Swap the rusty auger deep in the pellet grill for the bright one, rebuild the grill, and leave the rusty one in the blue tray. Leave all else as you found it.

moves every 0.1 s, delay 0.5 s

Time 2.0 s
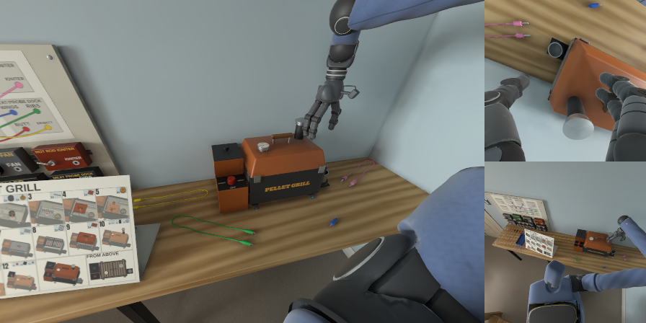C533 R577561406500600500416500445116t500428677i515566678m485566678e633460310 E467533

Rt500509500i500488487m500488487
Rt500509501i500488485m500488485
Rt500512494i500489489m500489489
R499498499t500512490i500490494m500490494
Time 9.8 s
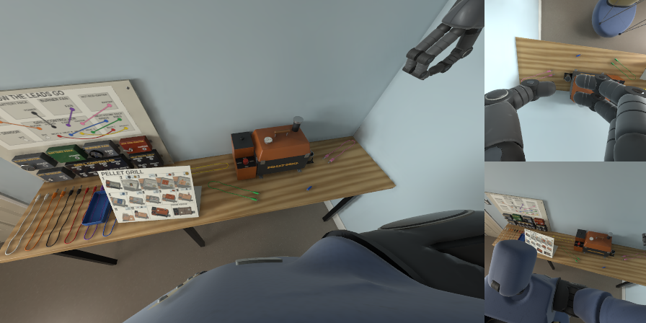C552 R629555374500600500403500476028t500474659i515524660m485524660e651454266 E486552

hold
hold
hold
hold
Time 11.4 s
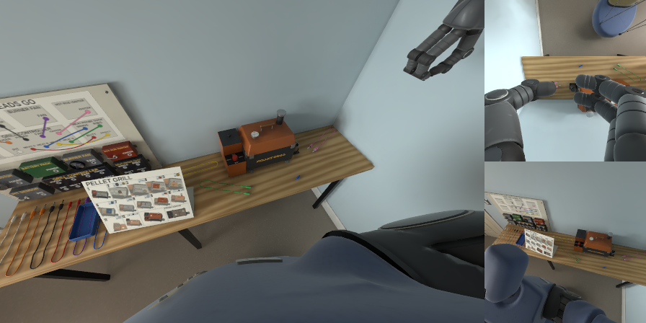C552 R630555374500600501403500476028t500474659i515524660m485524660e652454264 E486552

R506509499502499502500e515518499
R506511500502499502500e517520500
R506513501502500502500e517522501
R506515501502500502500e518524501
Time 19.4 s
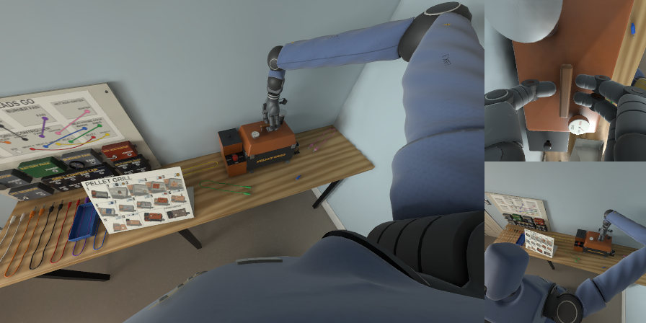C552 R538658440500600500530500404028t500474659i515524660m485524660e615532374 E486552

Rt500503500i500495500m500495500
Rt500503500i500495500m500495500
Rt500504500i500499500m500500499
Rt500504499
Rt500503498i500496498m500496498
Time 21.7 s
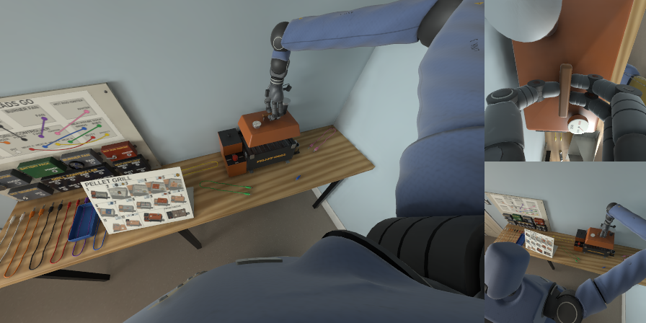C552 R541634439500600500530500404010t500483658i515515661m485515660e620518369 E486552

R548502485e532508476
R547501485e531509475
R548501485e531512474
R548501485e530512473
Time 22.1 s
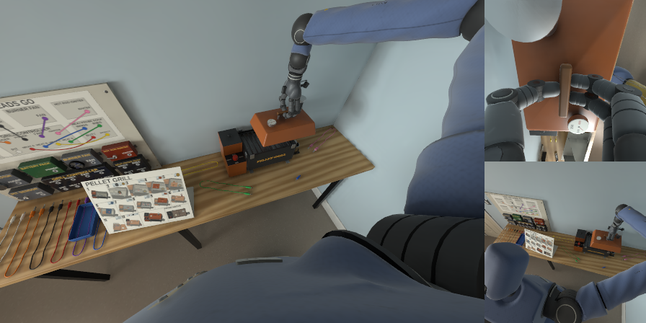C552 R562633433500600500529500404010t500483659i515515661m485515660e635518358 E486552

R549502485e528512473
R549502486e527515473
R548501486e525515473
R548501485e525519472
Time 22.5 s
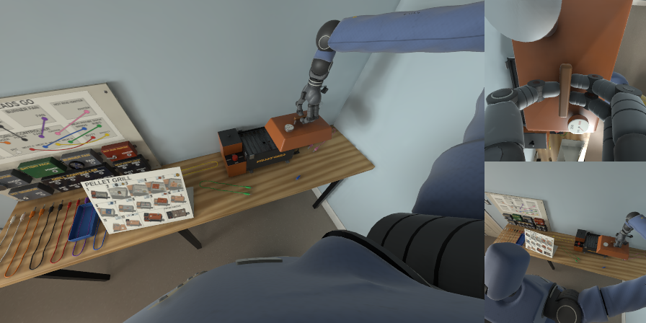C552 R584637427500600500530500404010t500483659i515515661m485515660e650522346 E486552

R549501485e524520471
R548503486e521516472
R544511487e517516476
R538520489e512516483
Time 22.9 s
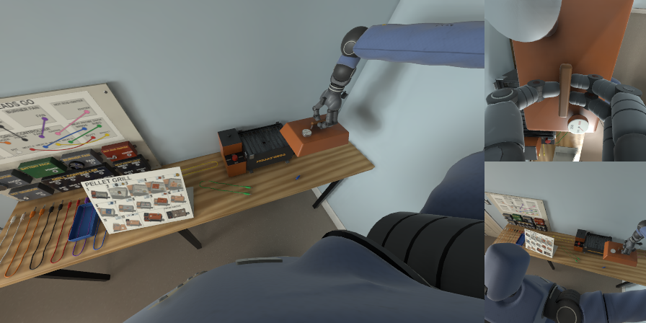C552 R605641421500600500530500404010t500483659i515515661m485515661e662528333 E486552

R523533492e505514494
R509541496e498509505
R501546499501500500500e495509510
R498546500e493510513
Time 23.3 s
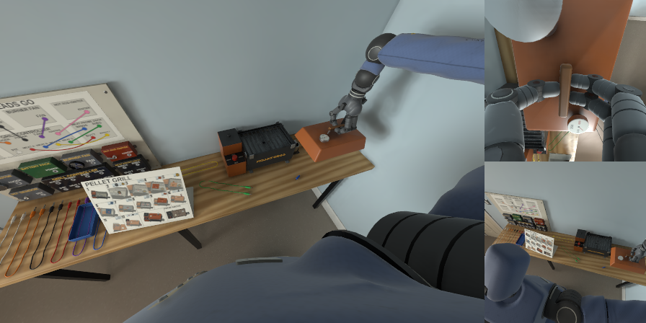C552 R627645416500600500530500404010t500483659i515515660m485515661e672537320 E486552

R498547498e492509514
R498545498e490510517
R498537498e491509515
R498530498
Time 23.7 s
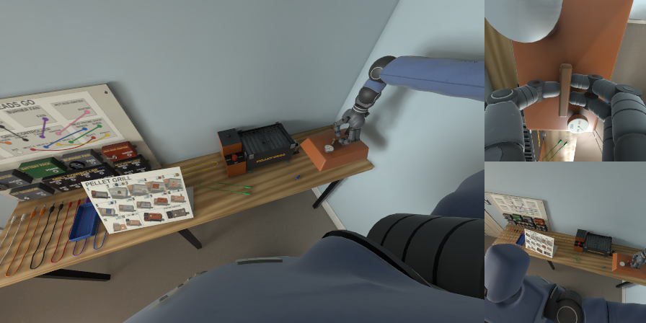C552 R634665414500600499529499404010t500483659i515515660m485515661e672542320 E486552

R498520499e496513507
R498511498e498514503
R498506498e500513501
R498504499e499510503
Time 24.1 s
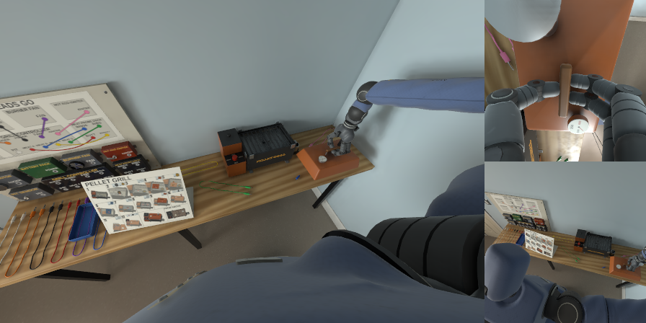C552 R634686414500600499530499404010t500483659i515515660m485514661e670545325 E486552

R499500499
hold
hold
R500494499
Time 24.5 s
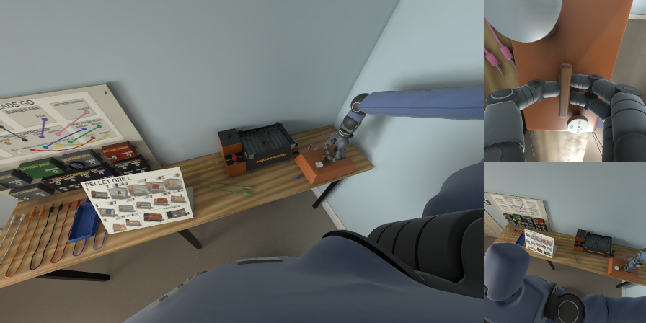C552 R634696413500600500530499404010t500483659i515515660m485515661e668550328 E486552

hold
R499495499
hold
R499493498
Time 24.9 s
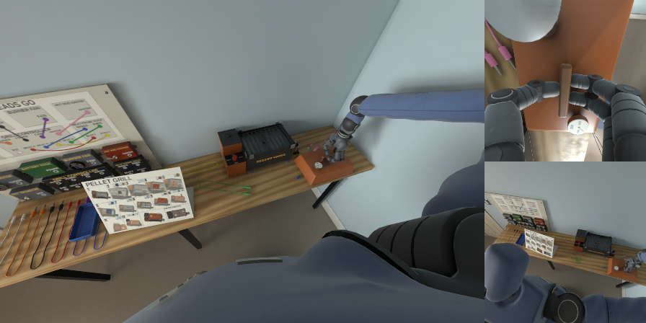C552 R634698414500600500529500404009t500483658i515514660m485514660e668552329 E486552

hold
R499494499
hold
hold
R499494498
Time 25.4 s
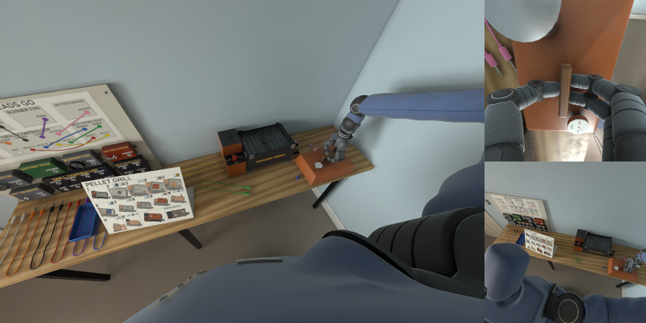C552 R634697414500600500529500404009t500482659i515514660m485514660e668552328 E486552

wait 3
R499498499t500517489i500485492m500485492
Rt500507496i500494497m500493497
Rt500499500i500500501m500500501
Rt500498500i500502500m500502500
R500498499t500497500i500503500m500503500
Rt500497499i500504499m500504499
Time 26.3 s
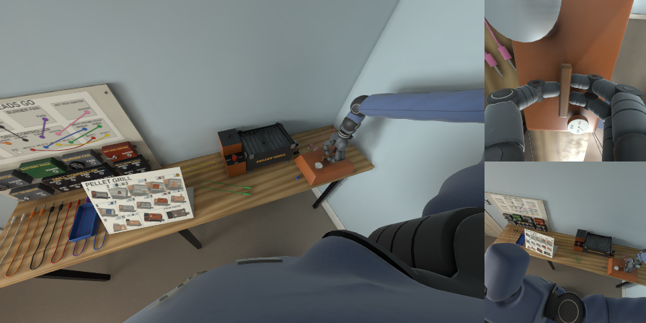C552 R634698414500600500529500404009t500483658i515515660m485515660e668552328 E486552

Rt500493500i500508499m500508499
Rt500496499i500506499
Rt500498500m500504500
hold
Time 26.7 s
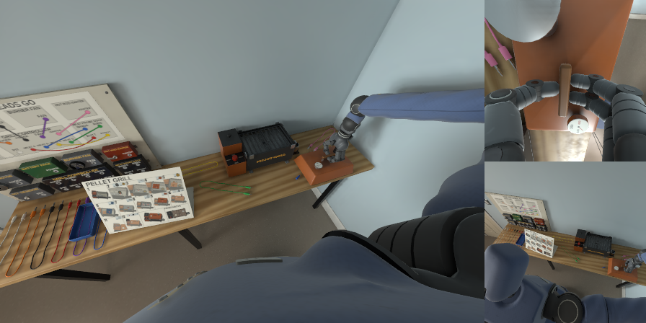C552 R634697414500600500529500404014t500480659i515516661m485516661e668552329 E486552

R499497498t500499500i500502500m500501500
R493484499t500495500i500505500m500505500e502504499
R486469501e503501497
R475464503500505500500i500504500
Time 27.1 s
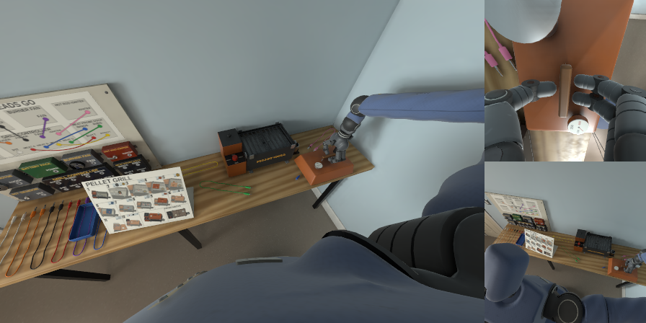C552 R634697414500600500529500404026t500475658i515523660m485524660e668552329 E486552

R463467505500512500500
R453475507499519499500
R448483507499525499500
R443488508499526500500e477496531
R439489509500525500500
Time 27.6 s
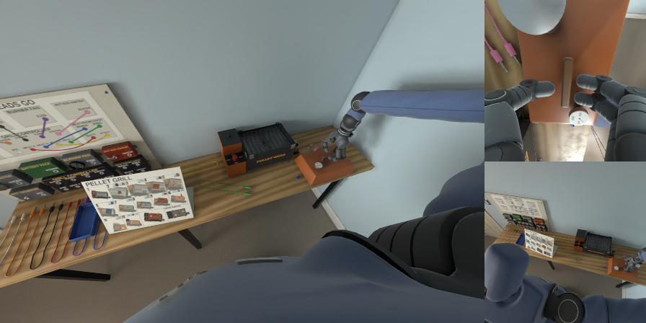C552 R630689415500600501528501404034t500471658i515527660m485528660e669551327 E486552

R438489509500524500500e470494535
R437490508500524500500e468494535
R439489508500524500500e466497534
R437489509500524501500e464502533
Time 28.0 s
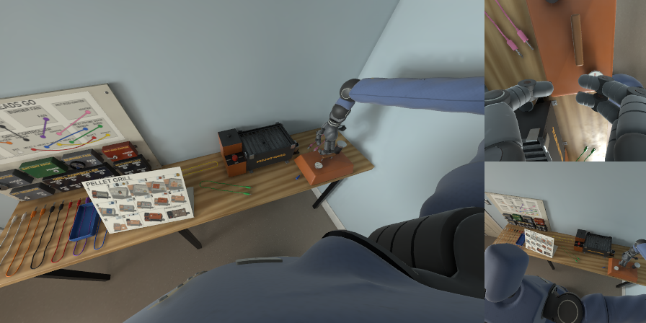C552 R609680418501600500497500400036t500470658i515529660m485528660e662549338 E486552

R437490509500524501500e463502532
R438490509500524500500e459503532
R437488509500524500500e458501531
R438490509500524500500e457505529
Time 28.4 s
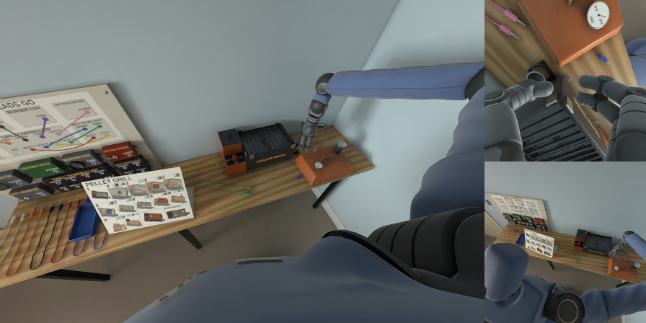C552 R582676423501600500461501408036t500470658i515529660m485529660e648546353 E486552

R441491509500526501500e458500526
R446495506500528500500e459500523
R452496507500523500500e462500520
R459503505500515500500e463496517
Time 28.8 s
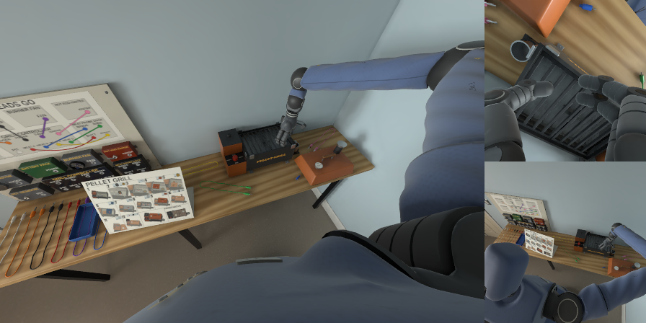C552 R555672428501600500431500428036t500470658i515529660m485529660e631546367 E486552

R469510504501509500500e470496513
R479517501e480507509
R490511501500500501500
R497504499
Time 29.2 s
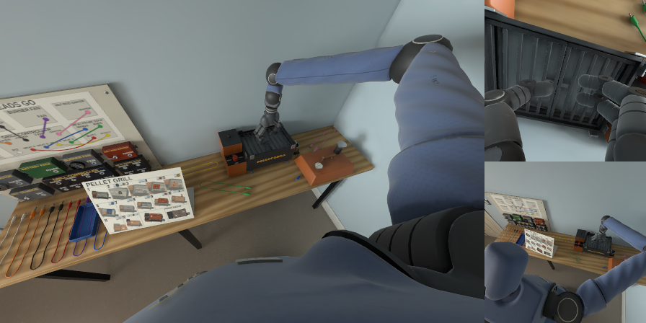C552 R533670431500600500410500457036t500470658i515529660m485529660e617546375 E486552

hold
hold
R499509499501500500500
R499520499
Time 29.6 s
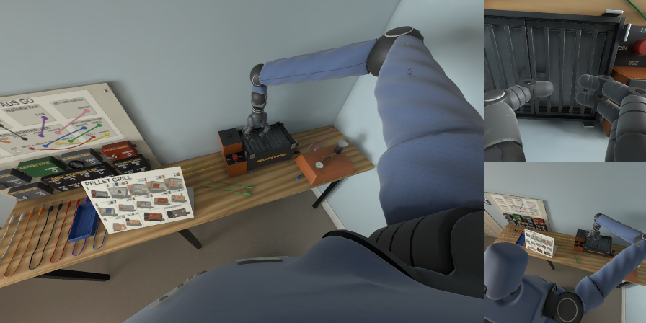C552 R519674434501600500404501471036t500470658i515529660m485529660e603545381 E486552

R500520499501499500500
R500514499
R500506498
hold
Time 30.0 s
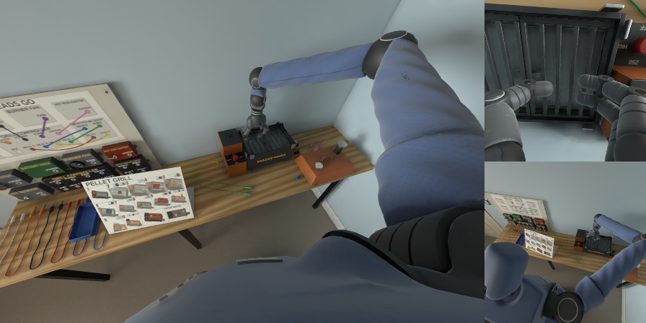C552 R518676434500600500404500471036t500470658i515529660m485529660e602547382 E486552

Rt500503500i500499500m500499500
Rt500505499i500497499m500497499
Rt500508498i500495498m500495498
Rt500507498i500495498m500495498
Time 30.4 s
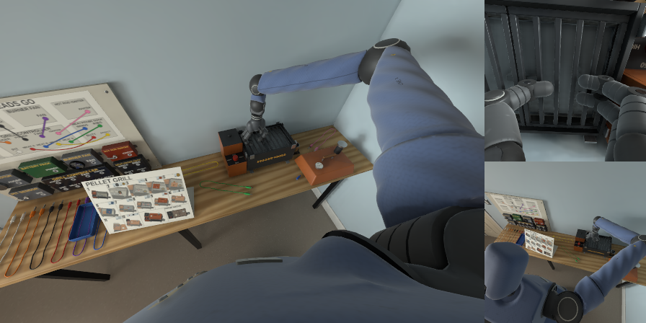C552 R519684434500600500405500470035t500471658i515529660m485528660e602551382 E486552

Rt500511496i500492497m500492497
Rt500517492i500487495m500486494
Rt500519491i500486494m500485494
R498501498t500520490i500484493m500484493
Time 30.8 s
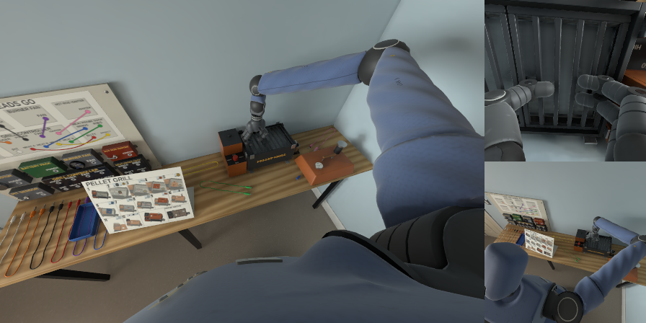C552 R519684434500600501405500470031t500473657i515527659m485527659e602551382 E486552

Rm500483493
Ri500484493
hold
R498498498
R498493498
R499484498
R499473498e504485499
R500460497
R501447494
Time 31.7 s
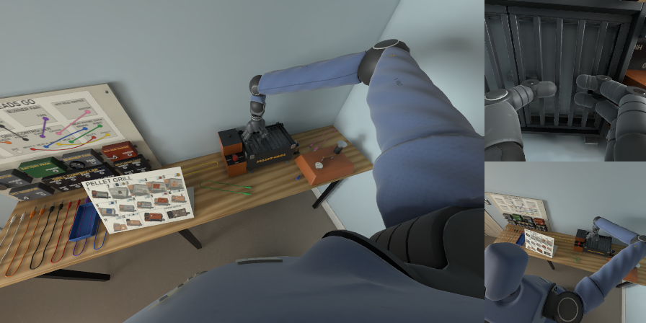C552 R519684434500600501405500470028t500475658i515526659m485526660e602551382 E486552

R506446483
R513452472e526478486
R520469460e528474483
R524487450e529481482
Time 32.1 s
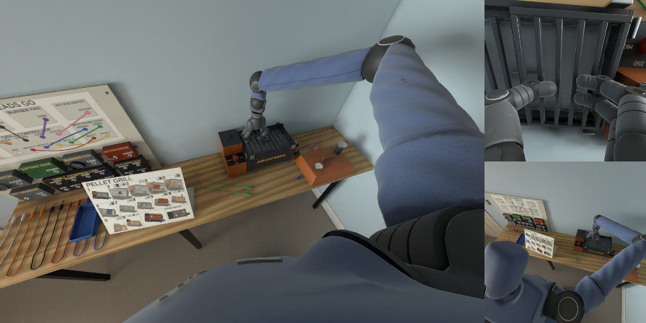C552 R519676433500600501405500470028t500475659i515526660m485525660e604547380 E486552

R525500447e533493481
R526510446e536506480
R527512450t500520487e534512480
R527514453e534513479
